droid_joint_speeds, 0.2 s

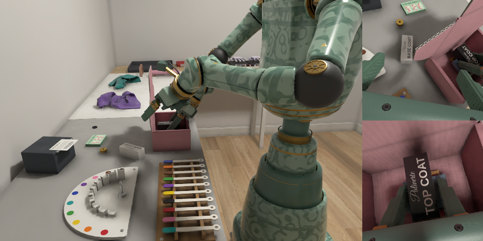R joints 47 14 -83 89 33 -89 -73, 488 -20 51, 62 1 -79, 1 -100 0, 45. L joints 44 50 -57 109 66 -51 -158, 518 159 179, 53 -51 -68, -69 -73 1, 110. Torso joints 391. Base. Camera 479 970 468, -3 -93 -37, -100 4 -2

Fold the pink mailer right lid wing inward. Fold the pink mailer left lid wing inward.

[0.04, 0.03, 0.03, 0.11, 0.10, -0.12, 0.02, 0.60, 0.00, 0.00, 0.00, 0.00, 0.00, 0.00, 0.00, 0.00, 0.000, 0.000, 0.000, 0.00]
